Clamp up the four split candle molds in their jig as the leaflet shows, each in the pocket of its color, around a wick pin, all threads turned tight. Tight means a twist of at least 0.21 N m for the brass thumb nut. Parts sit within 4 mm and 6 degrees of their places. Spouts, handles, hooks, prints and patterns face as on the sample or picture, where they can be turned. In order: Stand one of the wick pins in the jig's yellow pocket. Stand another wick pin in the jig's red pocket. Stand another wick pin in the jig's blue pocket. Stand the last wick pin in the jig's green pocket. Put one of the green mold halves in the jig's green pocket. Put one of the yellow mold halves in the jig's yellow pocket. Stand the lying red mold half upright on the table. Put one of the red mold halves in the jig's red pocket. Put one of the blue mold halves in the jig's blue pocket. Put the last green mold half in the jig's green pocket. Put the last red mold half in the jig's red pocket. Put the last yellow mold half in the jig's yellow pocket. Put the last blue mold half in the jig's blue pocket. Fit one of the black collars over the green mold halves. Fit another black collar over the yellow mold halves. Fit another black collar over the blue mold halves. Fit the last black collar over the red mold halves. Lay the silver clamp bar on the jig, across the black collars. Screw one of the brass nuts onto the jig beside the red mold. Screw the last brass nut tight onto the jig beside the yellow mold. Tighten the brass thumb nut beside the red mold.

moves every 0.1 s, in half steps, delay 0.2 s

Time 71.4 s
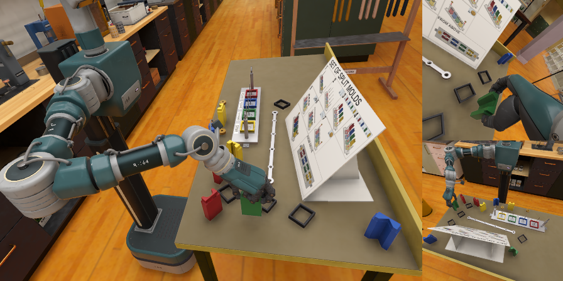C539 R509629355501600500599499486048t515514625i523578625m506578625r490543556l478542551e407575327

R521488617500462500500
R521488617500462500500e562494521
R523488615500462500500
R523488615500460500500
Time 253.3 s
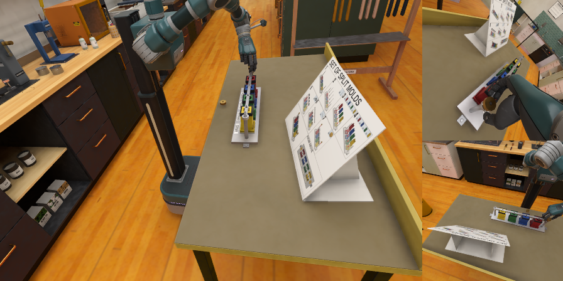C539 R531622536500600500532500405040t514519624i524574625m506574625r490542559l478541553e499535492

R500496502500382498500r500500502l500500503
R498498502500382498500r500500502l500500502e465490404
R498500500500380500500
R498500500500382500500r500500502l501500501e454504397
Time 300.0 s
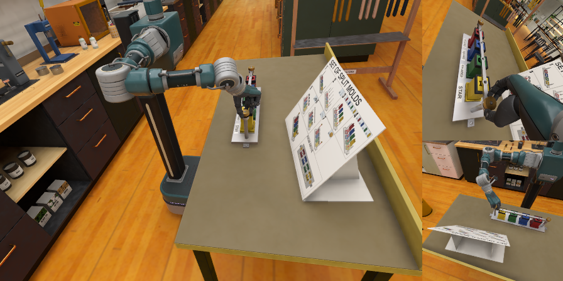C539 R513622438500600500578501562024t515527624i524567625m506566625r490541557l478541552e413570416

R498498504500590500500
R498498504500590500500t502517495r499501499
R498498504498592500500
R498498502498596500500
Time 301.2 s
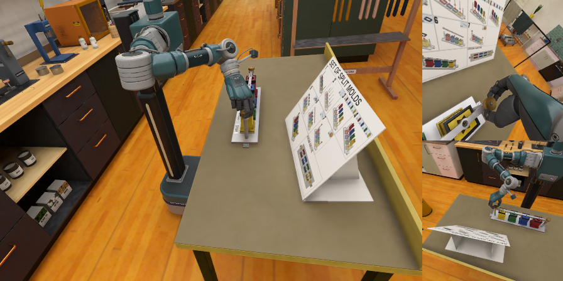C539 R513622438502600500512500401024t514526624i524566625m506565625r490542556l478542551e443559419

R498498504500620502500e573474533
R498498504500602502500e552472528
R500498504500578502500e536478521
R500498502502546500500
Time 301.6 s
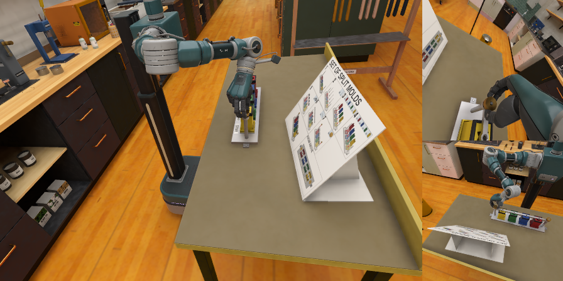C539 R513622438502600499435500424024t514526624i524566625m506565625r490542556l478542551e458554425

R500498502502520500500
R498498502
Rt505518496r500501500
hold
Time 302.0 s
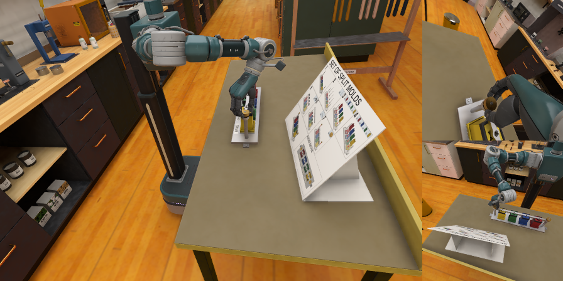C539 R513622438502600499417500444024t513526624i524566625m506566626r490542556l478542551e460553426

R498498502502498500500t503510498i499496499m500495498
R500498502502494500500t500501500i500499500m500499500r500499500
R500498502500484500500t499499500i500501500m500501500
R500498502500464500500t499499500i500501500m500502500
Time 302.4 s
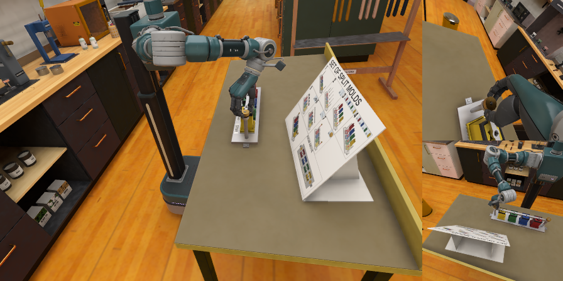C539 R513622438501600499418501443025t514526625i524566625m506566626r490543556l478542551e460553426

R498498502500438500500t499498500i500502500m500502500e477490492
R498498502500410500500t500498500i500503500m500502500
R496498504500392500500t500494500i500507500m500508500r500499502l500499501
R496500504500384500500t501495500r500499506l500500503e424506472
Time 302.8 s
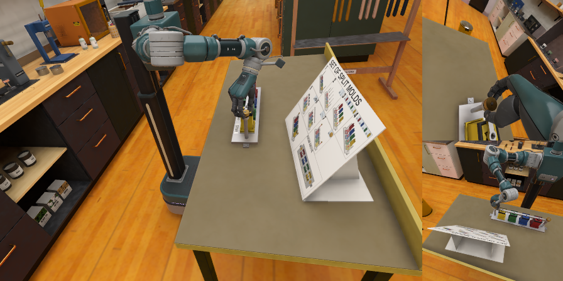C539 R514622438502600499439500421030t514523625i524568626m506568626r490542556l478542551e456552425

R498500502500382500500m500505500l500499504
R498498502500382500500t501499500l501497504e393548468
R498498502500384500500r500500502l501498504
R498498500500384500500r500500502l501499504
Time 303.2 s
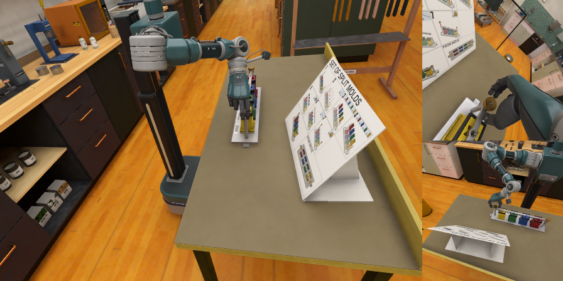C539 R514622438501600500514500401041t514519625i524575626m506576626r490541562l478541555e438556419

R498498500500386498500r500500502
R498498502500392498500r500500502
R498500502500398498500r500500502
R500498500500402498500
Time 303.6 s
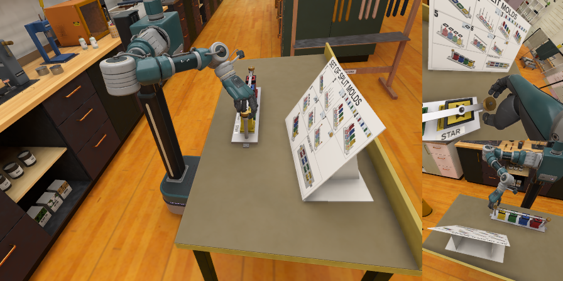C539 R513622438500600499580500441042t515518625i524575626m506576626r490541564l479539559e416568416

R500500500502408500500
R500498500502410500500
R500498500502410500500
R500498500500410498500
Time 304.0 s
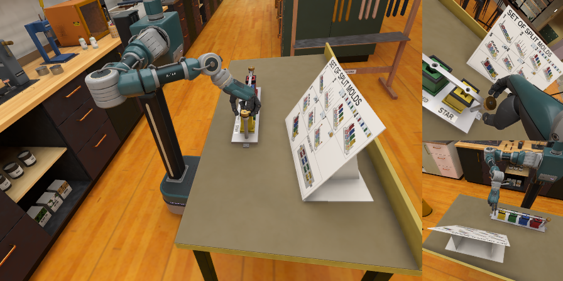C539 R513622438500600499600500503042t515518625i524575626m506576626r490541566l479539559e408572417

R500498502500406498500
R498498504500400500500
R498498504500394500500
R498498504500388500500
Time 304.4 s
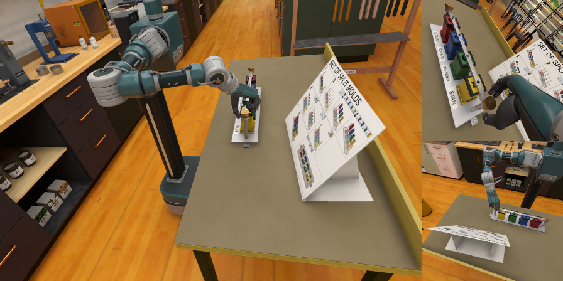C539 R513622438500600499579501561042t515518625i524575626m506576626r490541566l479539559e416569416

R498498504500384500500
R500498504500382500500e613474513
R498500504500382500500
R498498504500382500500
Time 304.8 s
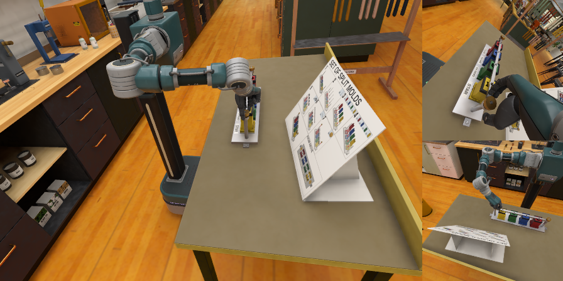C539 R513622438501600499514501599042t515518625i524575626m506576626r490541566l479539559e435564417

R496500504500382502500e592484529
R498500502498382502500e583478532
R498500502498382500500
R496500502498382500500e552482526
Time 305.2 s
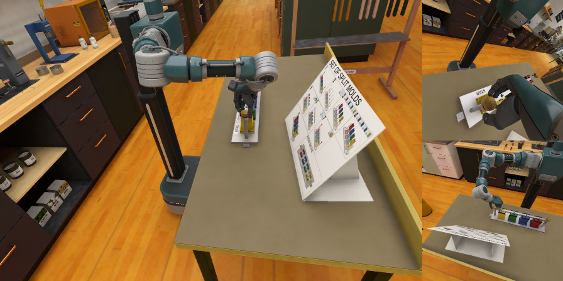C539 R513622438501600500438501578042t515518625i524575626m506576626r490541566l479539559e454560422

R496498502498396500500
R498496500498418500500
R498498500498450500500
R498500500498476500500
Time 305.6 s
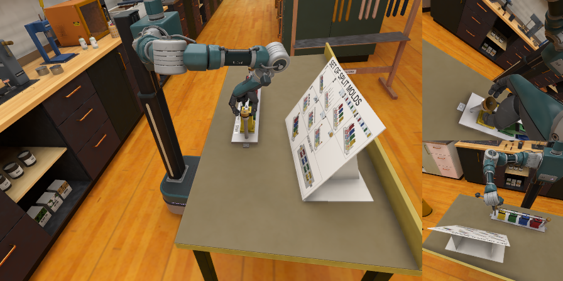C539 R513622438501600500401501514042t515518625i524575626m506576626r490541566l479539559e461558426

hold
hold
R498498504
hold
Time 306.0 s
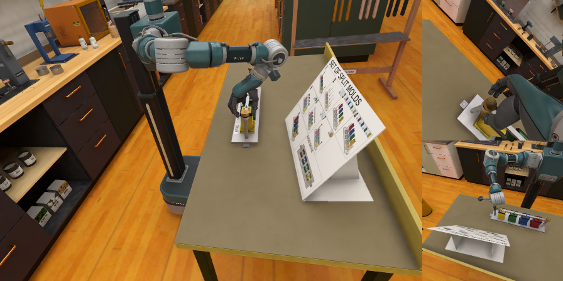C539 R513622438501600499400501498042t515518625i524575626m506576626r490541566l479539559e461557426

hold
R498498504
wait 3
R500498504500506500500t500504500i500496500m500496500
R500498504500514500500t500510500i500490500m500490500
R498498504500526500500t500513500i500487500m500487500
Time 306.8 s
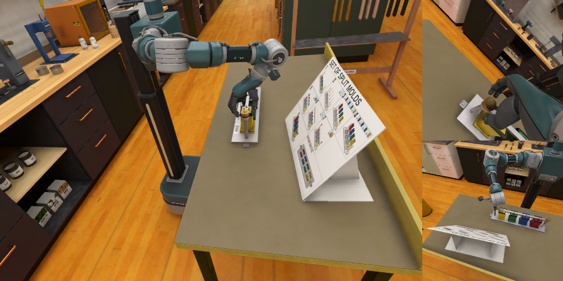C539 R513622438501600499400501499040t515519625i524574626m506575626r490541566l479539559e461557426

R498500502500536500500t500504499i500497499m500497499
R498500502500552500500t501506498i499497498m500499498r500500499e490504495
R498500502500570500500t503513496i499495498m500496497r500500497l500500498
R498498502500592500500t503517495i499492498m500493497l501500497
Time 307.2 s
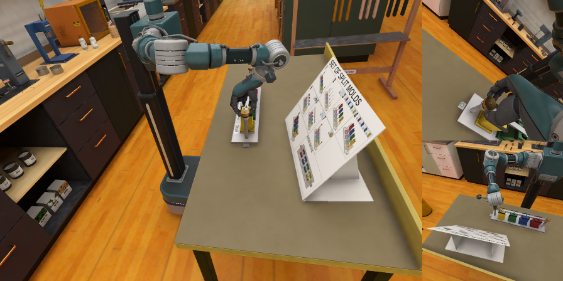C539 R514622439501600499403501524027t514526624i524567625m506567625r490541566l479539559e460559425

R496498502500610500500r500500497e452510478
R496498502500618498500t503516496i498491498m500493498r500500497l501501497
R496498504500620498500
R496498504500622500500r500500497l500500498e402518471
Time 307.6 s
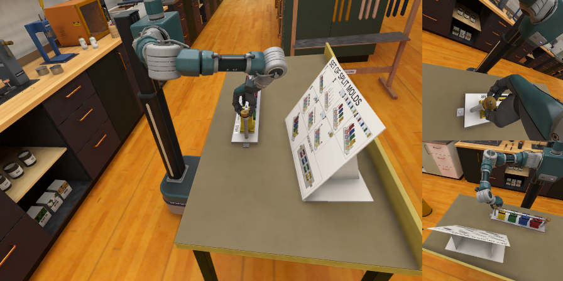C539 R514622438500600499441501581024t514527624i524567625m506566624r490541562l479539556e451560421

R498498504500622500500l500500498
R498498504500622500500t504517495r500501497l500500498
R496498504500620498500
R496498504500616498500r500501498l500501498
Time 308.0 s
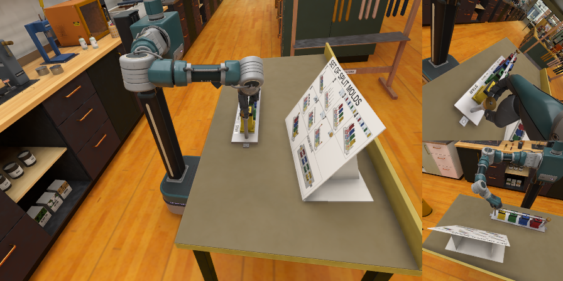C539 R514622438499600499521501598024t514527624i524566625m506565625r490541559l479540553e431564416

R498498504498610498500
R498498504498602498500
R498498506500596498500r500501499l500501499
R498498506500592498500
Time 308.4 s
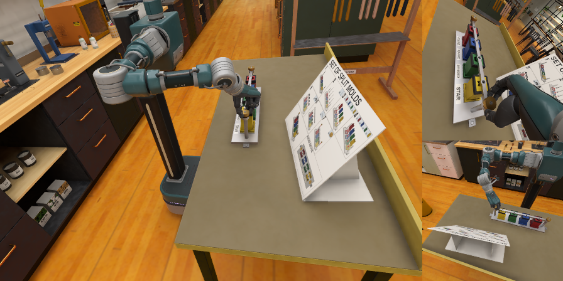C539 R513622438500600499583501555024t514527624i524566625m506566625r490542557l478541551e413570416

R498498506498590500500
R498498506498588500500
R500498506498590500500
R500498504498596500500
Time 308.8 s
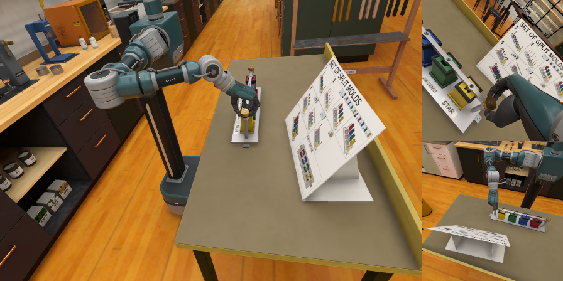C539 R513622438500600501600500496024t514527624i524566625m506566625r490542556l478542551e408572417

R500498504496600500500e562472495
R500498506496608500500
R500498504496616500500e615452503
R500498504498622502500t505516496r499501499
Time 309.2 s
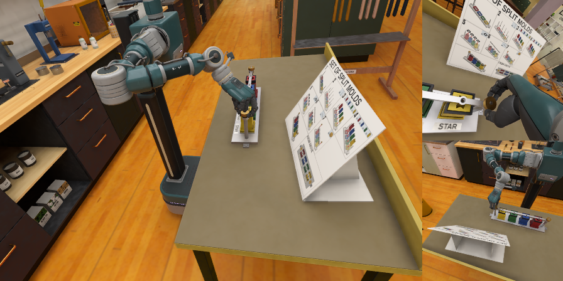C539 R513622438501600501575500434024t514527624i524566625m506566625r490542556l478542551e420567416

R500498504498622502500e628454522
R500498504498622502500
R500498504496622502500e600478528
R500498504498622502500e591484533
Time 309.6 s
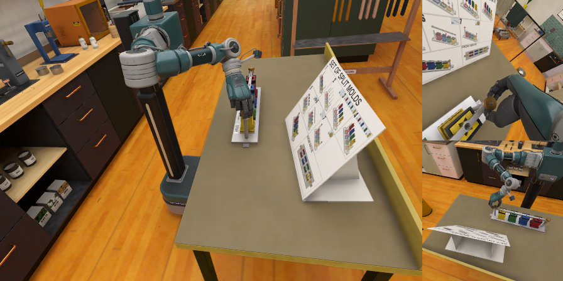C539 R513622438502600501501501400024t514527624i524566625m506566625r490543556l478542551e443559419

R500498504498618502500e573474533
R500498504498600502500e552472528
R500498504498576502500e536472523
R500498502500544500500
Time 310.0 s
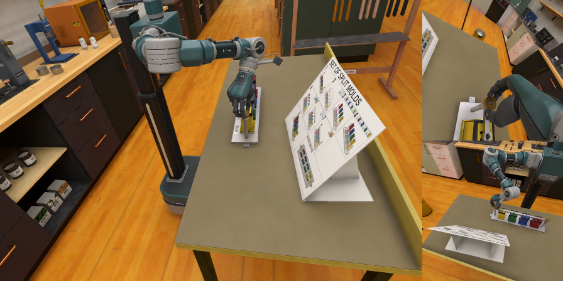C539 R513622439501600499429500429024t515527624i524567625m506566625r490543556l478542551e458554425

hold
hold
R500498502500496500500t503513497i499493498m499495498
R500498502500490500500t501505499i500497499m500498499
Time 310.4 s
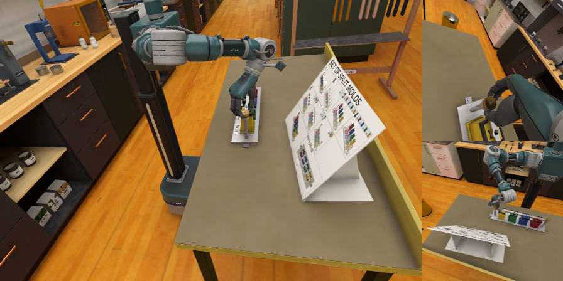C539 R513622439501600499417501444024t515527624i524567625m506566625r490543556l478542551e460553427

R500498502500470500500t500499500i500501500m500501500
R498498502500448500500t500499500i500501500
R498498500500420500500t500498500i500501500m500502500e467492486
R498498500500398500500t500498500i500502500m500502500
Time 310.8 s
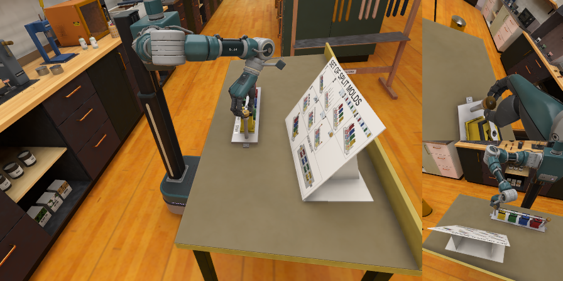C539 R514622439501600500429500430027t515526624i524569626m506567625r490543556l478542551e459552426

R498498502500384498500t500495500i500505500m501505500r500499501l500500501
R496500504500382498500t500494500i500506500m500506500r500498504l500499504e411512469
R498498504500384498500l501497504e399532468
R498498504498384500500r500499507l500499504e385562467
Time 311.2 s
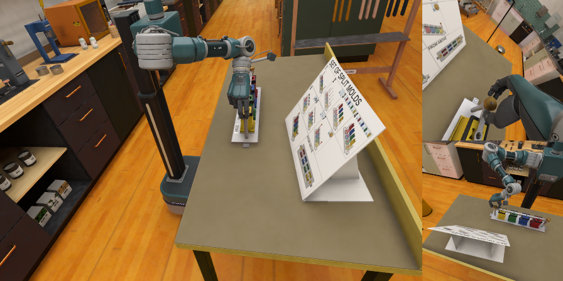C539 R514622438501600500496500400037t515521624i524573625m506572625r490542557l478541552e446553421

R498498502498384500500l500500502
R498500500500384500500l501500502
R498498500500388498500r500500502l501500502
R498498500500394498500r500500502
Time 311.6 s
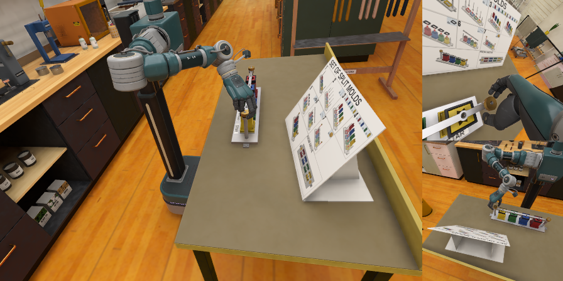C539 R513622438500600500569500428041t515519624i524575625m506575625r490541564l478540556e423564416

R498498500500402498500l500500502
R500500502502406500500
R500500502502410500500r500499501
R500498500502410500500l501500501
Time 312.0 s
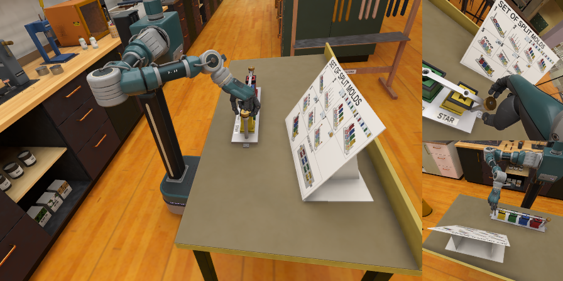C539 R513622438500600499599500489041t515518624i524575625m506575625r490541566l478540558e409571417

R498498500502410498500
R500496502500408498500
R498498502500402500500
R500498504500396500500
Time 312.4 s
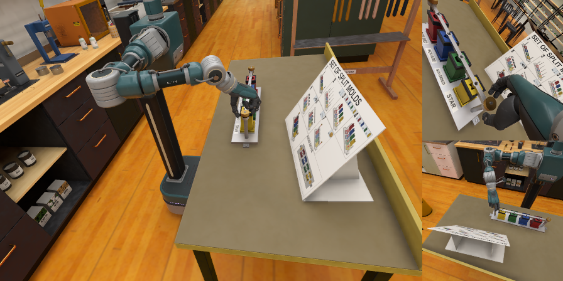C539 R513622438500600499587500549041t515518624i524575625m506575625r490540567l479540559e411571416

R500498504500390500500
R498498504500386500500e603468504
R498498504500382500500
R498498504500382500500
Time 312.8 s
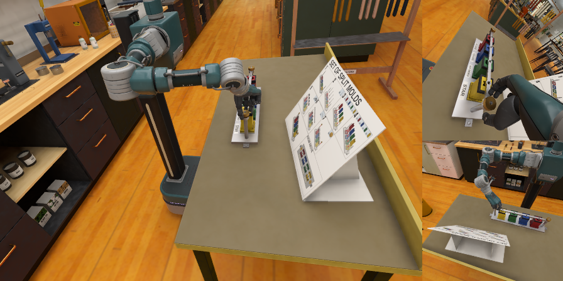C539 R513622438500600499532501595041t515518624i524575625m506575625r490540567l479540559e428565416

R498500504500382500500
R498500504500382500500e600482528
R498500502500382500500
R496498502498382500500e575478530
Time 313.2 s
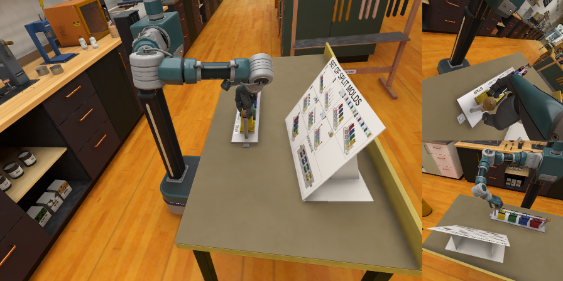C539 R514622438501600500453501588041t515518624i524575625m506575625r490540567l479540559e448562420

R496500502498382500500
R496498502496388500500e544482523
R498500502498410500500
R498498500498436500500
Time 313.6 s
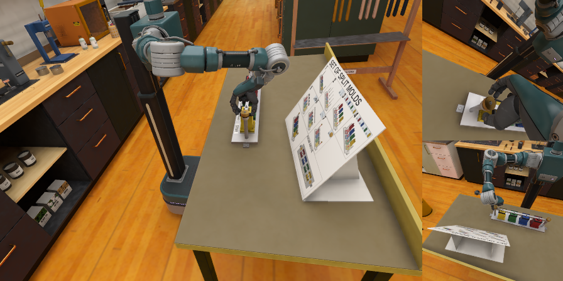C539 R514622439501600500404501528041t515518624i524575625m506575625r490540567l479540559e460558425

R498498500498466500500
hold
hold
R498500504500508500500t500501500i500498500m500499500
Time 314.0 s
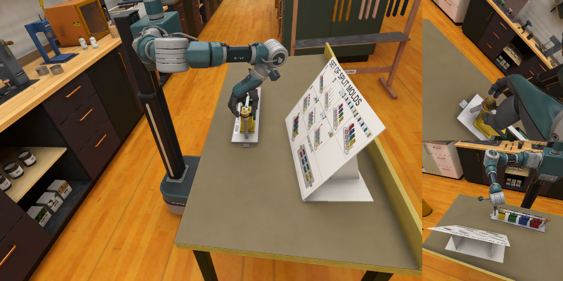C539 R513622438501600499400501498041t515518624i524575625m506575625r490540567l479540559e461557426

R498500504500514500500t500507500i500493500m500494500
R498500504500526500500t500512500i500488500m500488500
R498498502500536500500t500511500i500488500m500488500
R498498502500554500500t500506500i499494500m500495500e490504495
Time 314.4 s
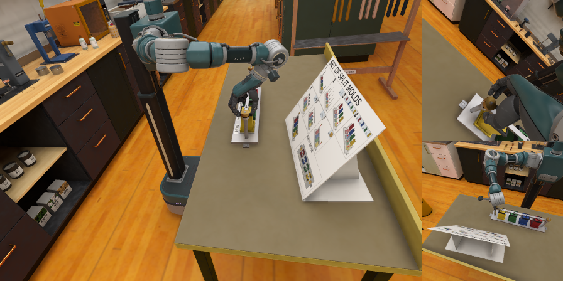C539 R513622439501600499400501507029t515524624i524568626m506569625r490540567l479540559e461558426

R498500502500570500500t501504499i499497499m500499499r500500499
R500500502500592500500t503511497i498495498m500497498r500500497l500500498
R500500502500608500500t503518495i498492497m500493497e452514478
R498500502500618498500t503518495i498491497r500500497l500500497
